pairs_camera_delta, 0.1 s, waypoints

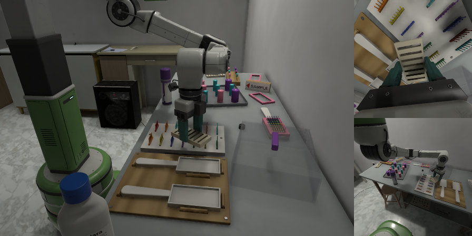R 44 47 758, 3 89 45, 66 -35 66, 59. Base. Camera 1314, -3 -89 -45

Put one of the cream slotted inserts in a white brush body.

position x=+1 y=+16 z=-26 rotation rx=-0.6 ry=-4.4 rz=-2.1 grip=-4 | base forward=+0 left=+0 turn_left=+0.0
